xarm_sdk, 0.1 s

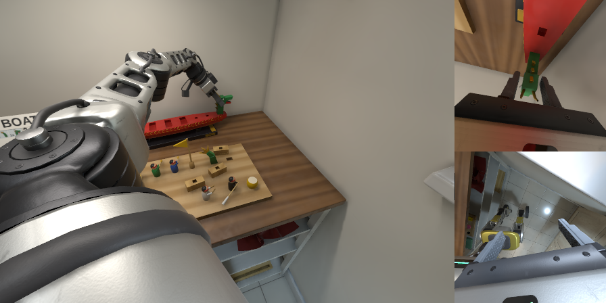R 280 -210 404, 0 0 -100, 30 -95 0, 110. L 513 651 136, 55 -16 -82, 29 96 0, 42. Base. Head 52 42. Camera 93 66 481, 46 59 -66, 78 -62 0
right.set_servo_cartesian([280.0, -210.1, 404.3, 179.9, 0.0, 17.3])
right.set_gripper_position(850)
left.set_servo_cartesian([513.0, 651.3, 136.1, -179.9, 34.9, 163.4])
left.set_gripper_position(323)
base.move(0.0, 0.0, 0.0)
head.move(51.6, 41.6)

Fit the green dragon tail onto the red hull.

right.set_servo_cartesian([279.6, -210.2, 404.4, 179.9, 0.0, 17.3])
left.set_servo_cartesian([498.8, 655.4, 157.7, -179.9, 34.9, 163.5])
